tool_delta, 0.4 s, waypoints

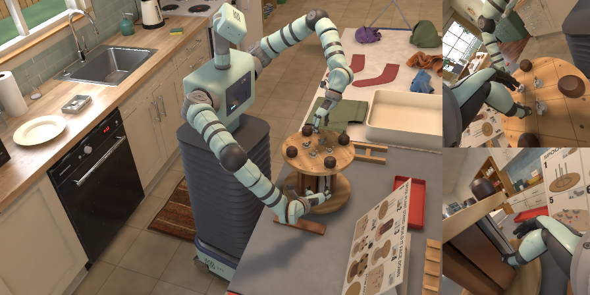R 250 1108 1154, 19 28 94, 98 0 -20, 48, tips 12 9 104, 17 70 106, 3 70 105. L 287 932 1308, 1 100 -1, 72 0 70, 49, tips 13 -8 105, 18 -70 105, 4 -70 106. Base. Camera 1234, -7 60 80, 99 11 0

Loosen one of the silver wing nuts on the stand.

R498500498500500500501t500500500i500500500m500500500 L499496500499499499499t500500500i500499500m500500500 B516404622
